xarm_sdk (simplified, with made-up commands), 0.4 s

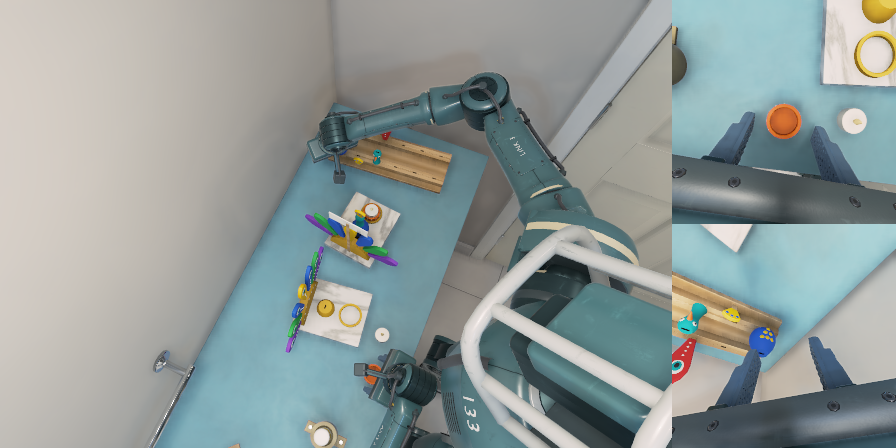R 561 -410 130, 24 -27 -93, 68 73 -3, 55. L 246 30 52, 34 -1 -94, -5 -100 -1, 64. Base. Camera 253 124 1163, 19 -32 -93, -91 -42 -4
right.set_servo_cartesian([561.2, -410.4, 129.9, -177.9, 20.9, 137.9])
right.set_gripper_position(427)
left.set_servo_cartesian([246.5, 29.5, 51.6, -179.6, -20.0, -2.9])
left.set_gripper_position(497)
base.move(0.0, 0.0, 0.0)

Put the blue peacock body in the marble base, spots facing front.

right.set_servo_cartesian([565.8, -453.7, 119.5, -179.7, 21.1, 120.4])
left.set_servo_cartesian([246.5, 29.6, 51.7, -179.6, -20.0, -2.8])
